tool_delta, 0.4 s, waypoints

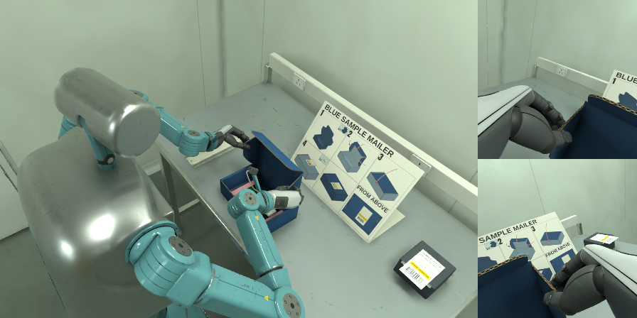R 163 903 731, 25 56 79, 95 0 -30, 3, tips 16 37 124, 20 56 127, 4 52 125. L 27 905 930, 82 57 -6, -7 1 -100, 2, tips 18 -38 125, 22 -57 125, 7 -54 125. Base. Camera 1093, 0 72 69, 100 0 0

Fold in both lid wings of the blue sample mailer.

R497485500519498488529t499483499i501517498m500520500 L499513500480500513527t497518499i500482499m499487500 B500500500
